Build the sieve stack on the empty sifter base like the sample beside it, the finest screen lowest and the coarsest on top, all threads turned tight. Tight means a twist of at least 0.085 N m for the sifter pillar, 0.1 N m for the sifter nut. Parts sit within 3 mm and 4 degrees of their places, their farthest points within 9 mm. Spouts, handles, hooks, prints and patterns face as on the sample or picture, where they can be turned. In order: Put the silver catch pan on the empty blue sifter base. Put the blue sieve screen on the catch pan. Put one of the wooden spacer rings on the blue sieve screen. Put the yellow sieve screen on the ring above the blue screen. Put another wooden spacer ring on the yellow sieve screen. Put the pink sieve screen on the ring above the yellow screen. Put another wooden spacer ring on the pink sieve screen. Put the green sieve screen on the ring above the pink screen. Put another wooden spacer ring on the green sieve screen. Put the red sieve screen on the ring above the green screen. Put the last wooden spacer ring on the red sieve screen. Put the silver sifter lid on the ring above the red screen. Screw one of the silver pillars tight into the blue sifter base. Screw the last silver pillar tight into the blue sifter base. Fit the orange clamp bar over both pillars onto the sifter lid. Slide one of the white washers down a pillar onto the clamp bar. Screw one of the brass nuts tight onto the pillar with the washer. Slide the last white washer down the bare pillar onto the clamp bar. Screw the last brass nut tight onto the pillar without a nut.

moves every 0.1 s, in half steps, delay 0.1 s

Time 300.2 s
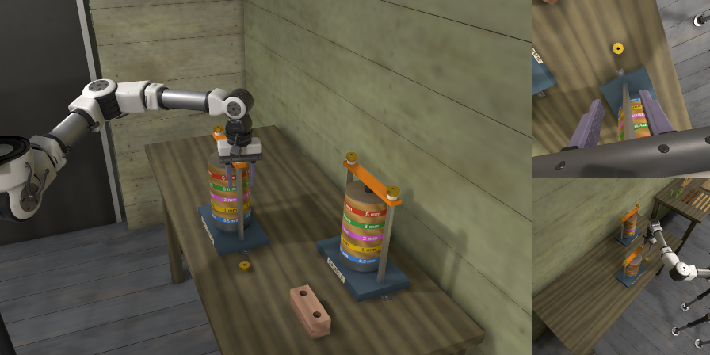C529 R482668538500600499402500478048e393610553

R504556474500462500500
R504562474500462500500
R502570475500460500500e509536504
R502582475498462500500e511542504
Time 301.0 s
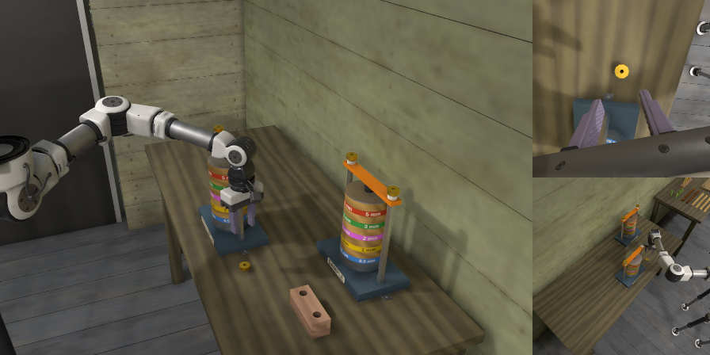C529 R483697528499600499426499432048e398622553

R501598496500492498500
R501576498
R502550500
R500524500
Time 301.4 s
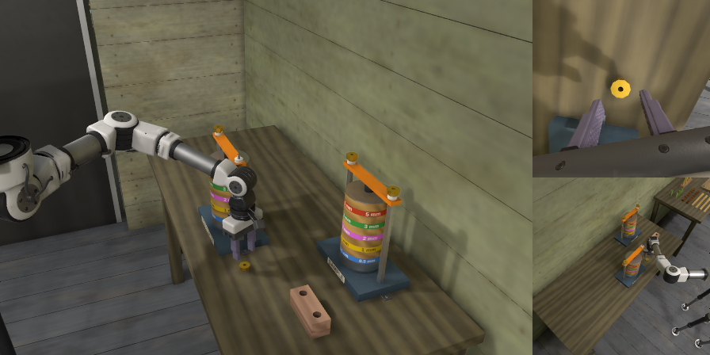C529 R483717526500600499432499427048e401632553

hold
hold
R500500500
hold
R500506500
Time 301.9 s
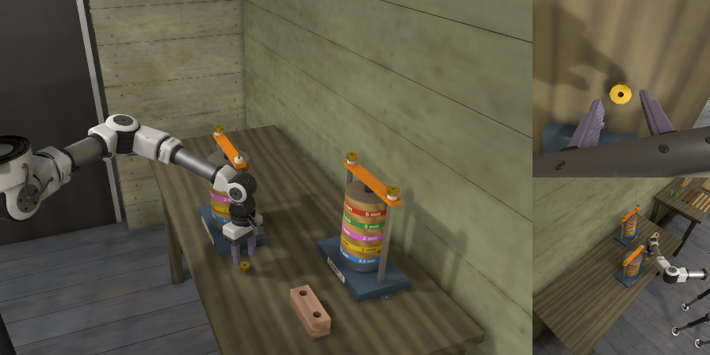C529 R483720526500600499432499427048e401634553

R500514502
R500524502
R500530500
R500530500
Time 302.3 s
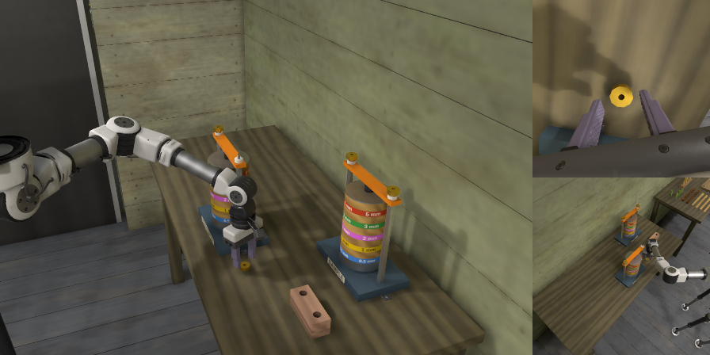C529 R483723526500600499432499427048e401635553

R500528500
R500520500
hold
R500502500
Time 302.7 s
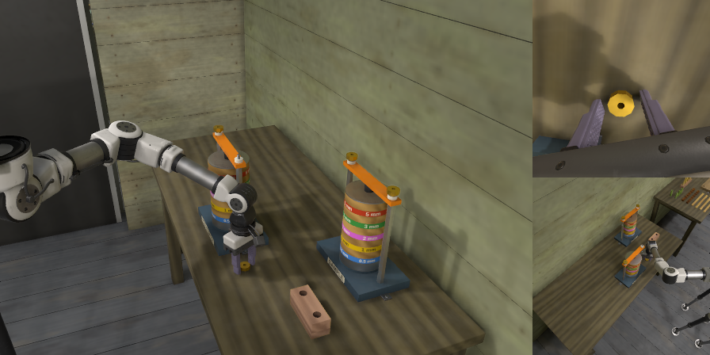C529 R483728526500600499432499427048e402638552

R500500500500498500460
R500500500500498500460
R500500500500500500460
hold
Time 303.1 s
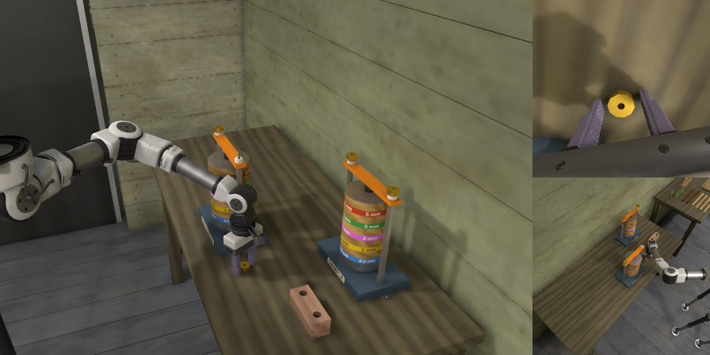C529 R483728526500600499432499426048e402639552

hold
R500500500500500500462
hold
hold
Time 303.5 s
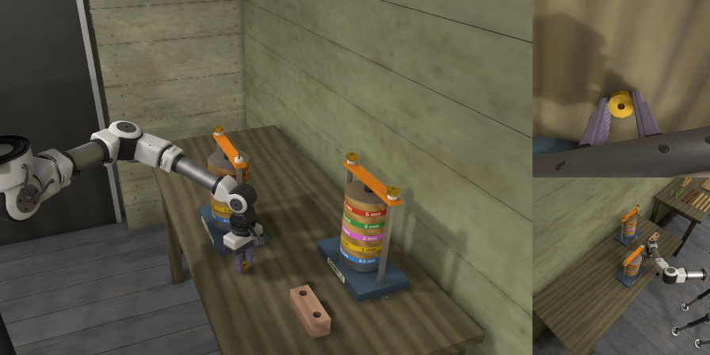C529 R483728526500600499432499427029e402639552

R500496500
R500482500
R500462500
R500432500
R500406502
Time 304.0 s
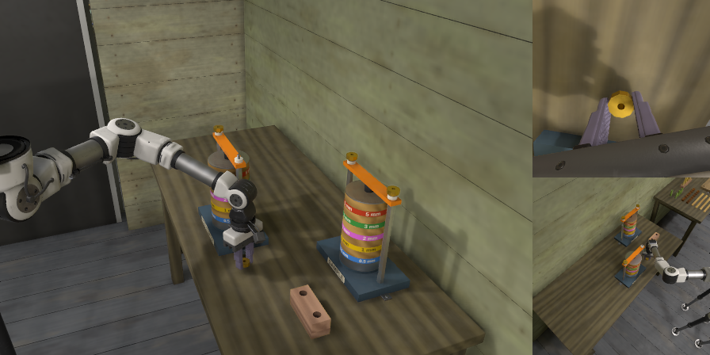C529 R483724526500600499432499427029e402637552

R500388502
R500382502
R500380500
R500380500500498502500
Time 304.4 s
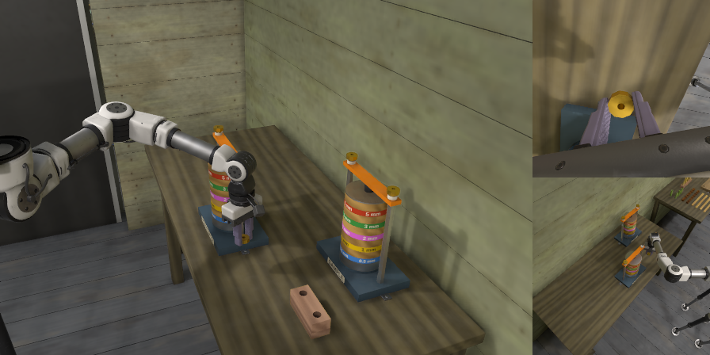C529 R483701526500600499432499427029e399625553

R497382505500490502500
R498384511500482500500
R498394519500472500500
R497408521500464500500
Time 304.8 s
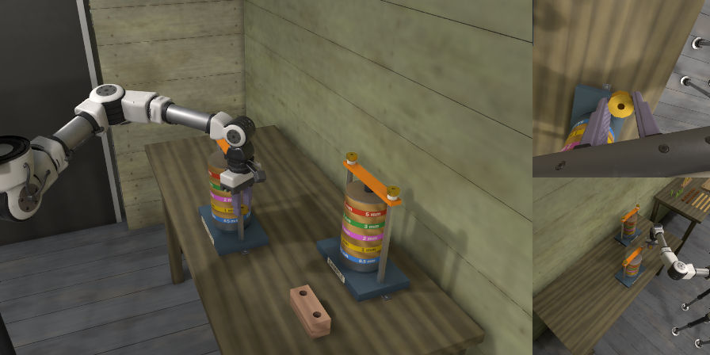C529 R483677528500600499439499421029e397613552

R497426523500460502500
R497438523500460502500
R498448525500460500500
R496456526500460500500
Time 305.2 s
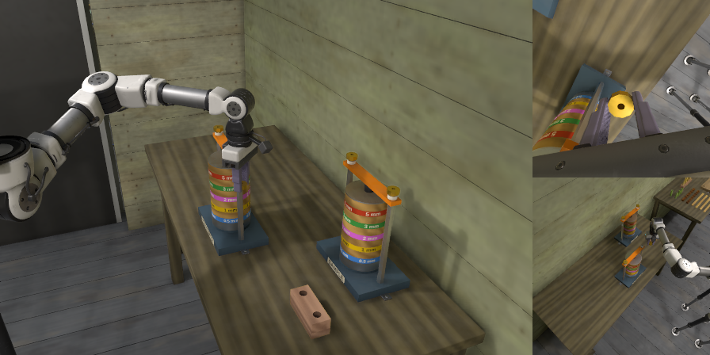C529 R482663533499600499462499407029e395604551

R497462523500458500500
R497464523500458500500
R497466523500460500500e496494499
R496470526500460500500e497512507
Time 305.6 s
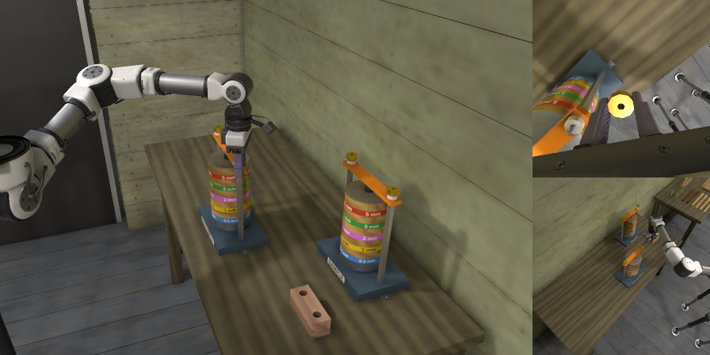C529 R482655538500600499491499400029e393599550

R498474525500460500500e499514506
R498476525502458501500
R497476523502458501500
R497476523500460500500
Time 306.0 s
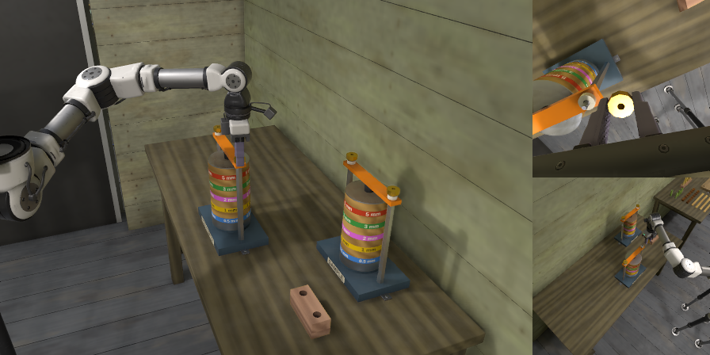C529 R481650543499600500519500402029e392600550

R496478526500460500500
R496482526500460500500
R497482523500458500500
R497482523500458500500
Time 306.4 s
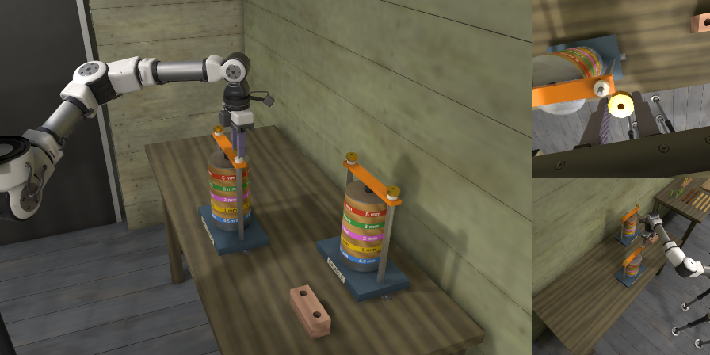C529 R480646548499600500546500411029e391597549

R497482523500458500500
R497488523502460500500
R497498523502462500500e499504502
R496510519500468500500e500522510
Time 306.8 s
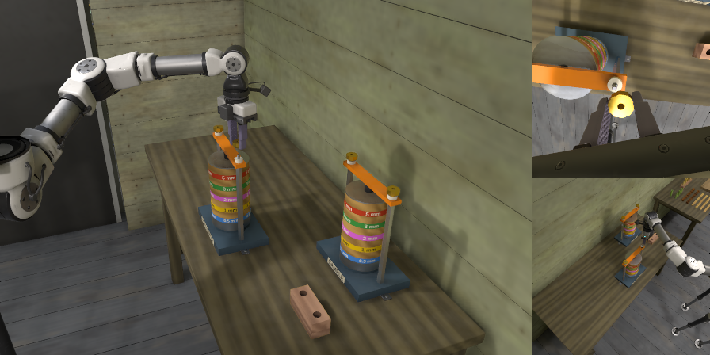C529 R480643552500600500570500428029e391595548

R499516513500480500500e501526512
R501518504500492500500
R500514500
R500514498
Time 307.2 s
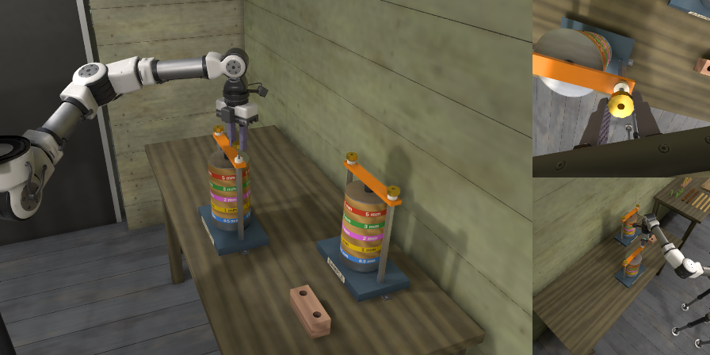C529 R479646554500600500578501437029e390598550

R500508500
R500504500
hold
hold
R500504500
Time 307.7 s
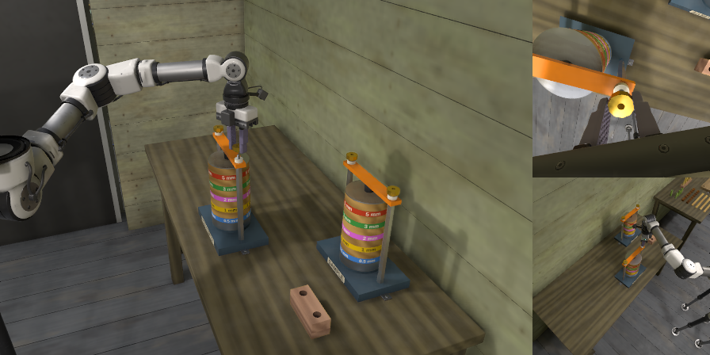C529 R479647554500600500578501437029e390599551

R500508500
R500512500
R500512500
R500512500
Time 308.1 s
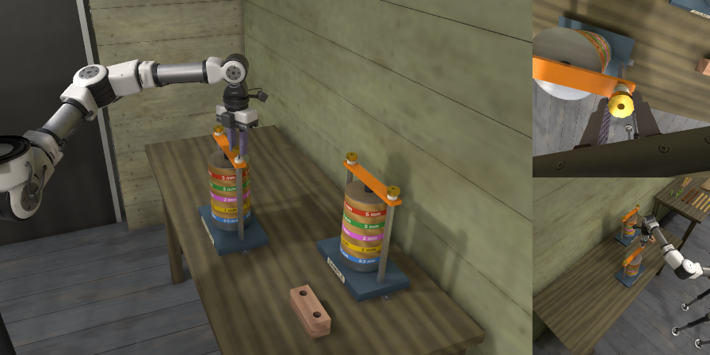C529 R479649554500600500578500437029e390600551

R500512500
R500512500
R500512500
hold
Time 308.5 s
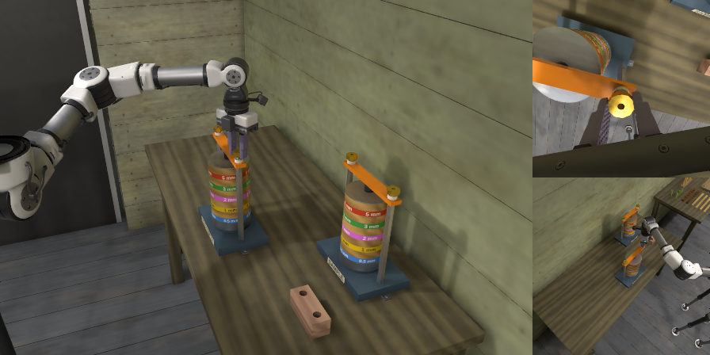C529 R479651554500600500578501437029e390601551

hold
R500502500500542500500
R500502500500584500500
R500502500500608500500
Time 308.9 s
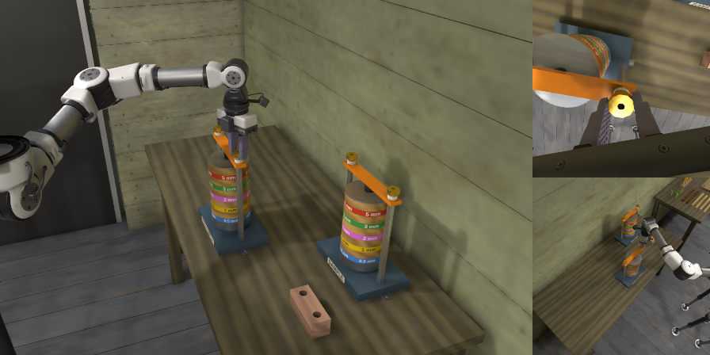C529 R479652554500600500566500425029e390602552

R500502500500610502500
R500502500500612502500
R500502500500612500500
R500502500500612500500
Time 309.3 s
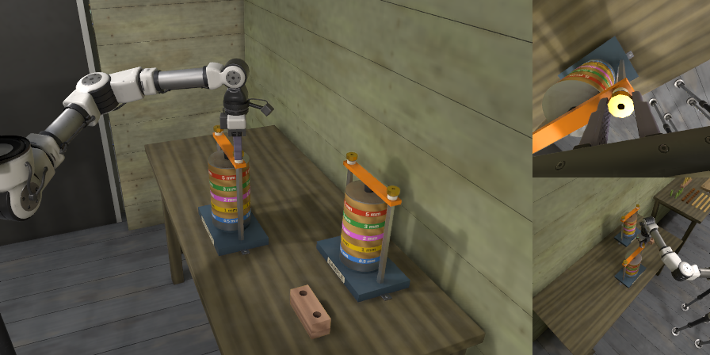C529 R479652554500600500495500400029e390605553

R500502500500612502500
R500502500500612502500
R500502498500610500500
R500502498500610500500
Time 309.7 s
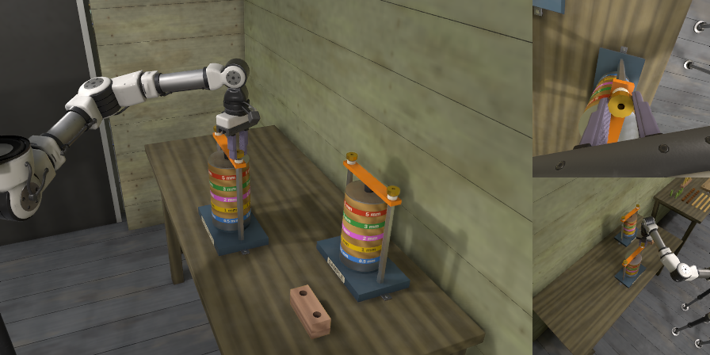C529 R479652554499600500427500432029e391608553

R500502498500612500500
R500502498500612500500
R500500498500612500500
R500500498500612502500e501494498
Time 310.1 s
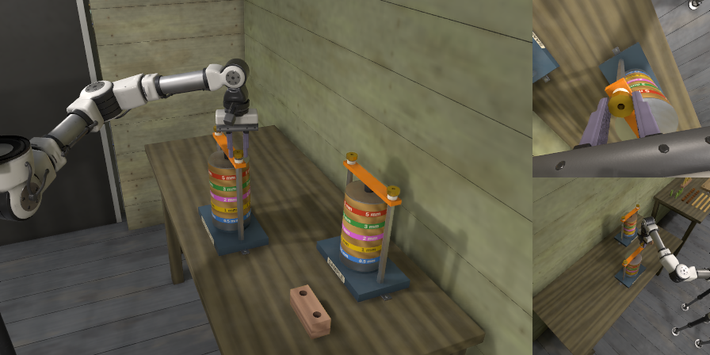C529 R479652554500600500400500501029e391611554

R500500498500612502500e497486497
R500500498500610500500
R498500499500610500500
R498500499500612500500
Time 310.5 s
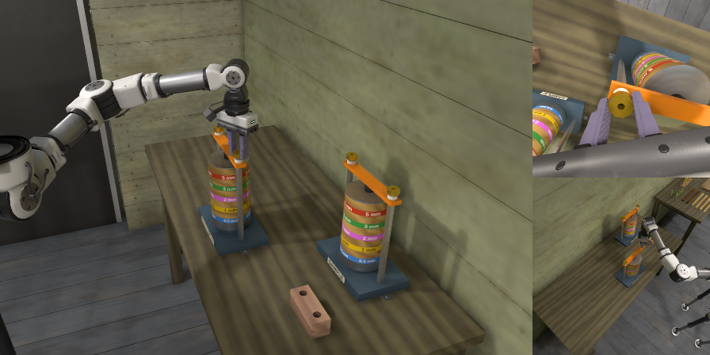C529 R479652554500600500429500570029e391610554

R498500499500604502500
R498500499500568502500
R498500499500528500500
hold
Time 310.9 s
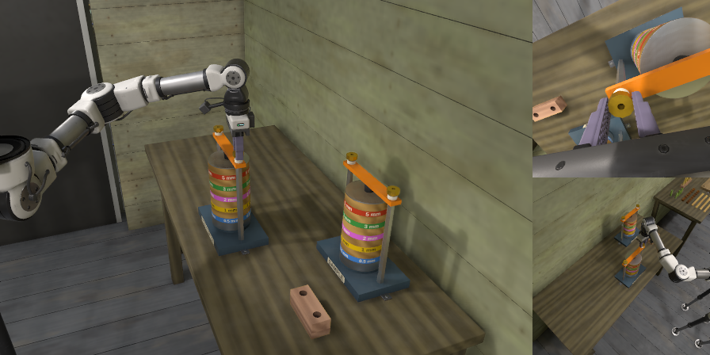C529 R480652554500600500480500598029e392612554

hold
R498500500500500502511
hold
hold
hold
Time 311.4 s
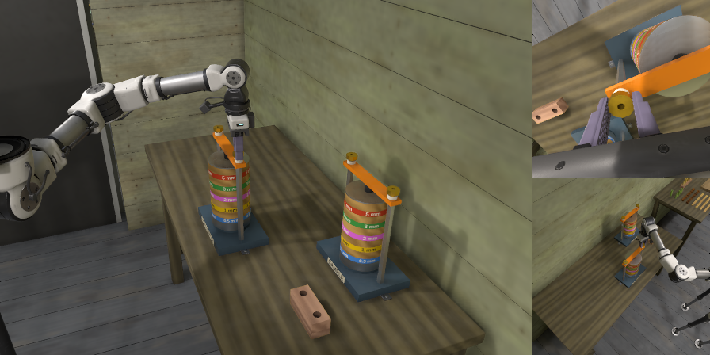C529 R480652554500600500481500598030e392612554

hold
hold
R501500498500492500500
R500500500500456500500
R500500500500416500500
